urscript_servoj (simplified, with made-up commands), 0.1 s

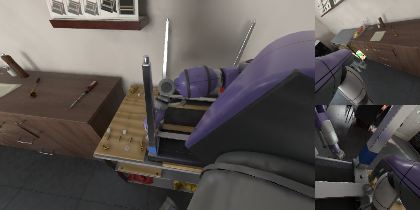R joints 41 82 -33 122 108 -59 -68, 322 -250 79, -4 0 -100, -3 100 0, 21, tips 17 21 107, 17 71 108, 6 44 73, -10 41 65. L joints 28 125 36 77 118 -89 8, 435 408 580, 0 0 -100, -100 0 0, 96, tips 15 12 123, 21 -106 124, 4 -106 125, -13 -107 122. Torso joints 384. Base. Head -50 45. Camera 153 -62 523, 45 -54 -71, -77 -64 0
right: servoj([0.7227, 1.4370, -0.5834, 2.1272, 1.8860, -1.0365, -1.1935])
right: rq_move(200)
right: set_thumb([0.017, 0.021, 0.107])
right: set_index([0.017, 0.071, 0.108])
right: set_middle([0.006, 0.044, 0.073])
right: set_ring([-0.010, 0.041, 0.065])
left: servoj([0.4879, 2.1837, 0.6321, 1.3373, 2.0563, -1.5495, 0.1417])
left: rq_move(0)
left: set_thumb([0.015, 0.012, 0.123])
left: set_index([0.021, -0.106, 0.124])
left: set_middle([0.004, -0.106, 0.125])
left: set_ring([-0.013, -0.107, 0.122])
set_torso([0.384])
set_base([0.000, 0.000, 0.0000])
set_head([-0.8717, 0.7868])

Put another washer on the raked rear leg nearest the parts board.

right: servoj([0.7280, 1.4423, -0.5771, 2.1277, 1.8939, -1.0389, -1.1850])
right: rq_move(204)
right: set_thumb([0.017, 0.023, 0.106])
right: set_index([0.017, 0.071, 0.107])
